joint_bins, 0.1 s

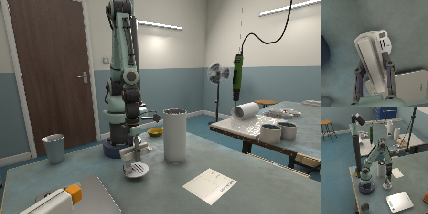R joints 14 24 0 147 0 10 -104, 212 -52 81, 0 0 -100, 100 0 0, 31. Camera 702 -305 364, -78 58 -22, 60 80 -2

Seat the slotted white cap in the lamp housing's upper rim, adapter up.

127 109 129 125 127 149 131 1
